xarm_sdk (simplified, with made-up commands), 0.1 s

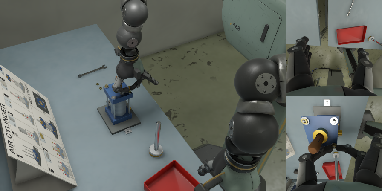R 489 -134 158, -1 0 -100, -100 -9 1, 6, tips 0 -12 129, 23 98 133, 0 11 131, -23 98 133. L 536 401 340, 0 0 -100, 0 -100 0, 126, tips 0 76 145, 23 -74 147, 0 -74 147, -23 -74 147. Base. Camera 866 606 996, -35 -60 -72, -88 47 4
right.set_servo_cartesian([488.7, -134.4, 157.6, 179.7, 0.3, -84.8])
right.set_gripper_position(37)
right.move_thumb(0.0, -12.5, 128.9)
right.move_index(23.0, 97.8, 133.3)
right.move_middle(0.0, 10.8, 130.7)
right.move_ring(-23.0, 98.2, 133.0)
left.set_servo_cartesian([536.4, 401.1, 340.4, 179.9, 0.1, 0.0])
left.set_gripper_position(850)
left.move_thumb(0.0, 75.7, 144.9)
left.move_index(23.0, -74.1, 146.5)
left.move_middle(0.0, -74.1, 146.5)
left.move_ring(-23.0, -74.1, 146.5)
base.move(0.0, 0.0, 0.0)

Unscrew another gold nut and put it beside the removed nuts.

right.set_servo_cartesian([488.7, -134.5, 158.0, 180.0, 0.0, -58.4])
right.set_gripper_position(0)
right.move_thumb(0.0, -8.3, 126.2)
right.move_index(23.0, 93.4, 137.2)
right.move_middle(0.0, 3.2, 126.7)
right.move_ring(-23.0, 92.6, 137.6)
left.set_servo_cartesian([536.5, 401.4, 340.3, 179.9, 0.1, 0.0])
base.move(0.0, 0.1, 0.0)
